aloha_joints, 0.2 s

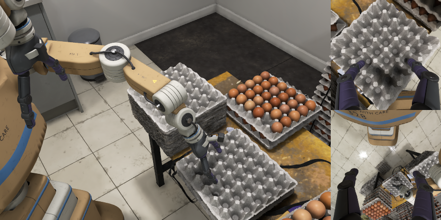R joints 160 -19 -127 51 47 103 -169, 279 57 522, 0 0 -100, 0 100 0, 126, tips 0 -74 146, 0 74 147. L joints 93 11 -103 46 -54 -10 -146, 653 213 125, 49 -1 -87, -3 -100 0, 102, tips 0 60 146, 0 -59 147. Torso joints 339. Camera 653 -337 937, -19 67 -71, 98 21 -6
[1.615, 0.200, -1.798, 0.807, -0.947, -0.167, -2.551, 0.81, 0.000, 0.060, 0.146, 0.000, -0.059, 0.147, 2.784, -0.337, -2.219, 0.885, 0.828, 1.797, -2.941, 1.00, 0.000, -0.074, 0.146, 0.000, 0.074, 0.147, 0.339]

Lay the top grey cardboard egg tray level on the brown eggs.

[1.703, 0.261, -1.754, 0.956, -1.059, -0.189, -2.482, 0.81, 0.000, 0.060, 0.146, 0.000, -0.059, 0.147, 2.784, -0.337, -2.220, 0.885, 0.828, 1.797, -2.941, 1.00, 0.000, -0.074, 0.146, 0.000, 0.074, 0.147, 0.339]
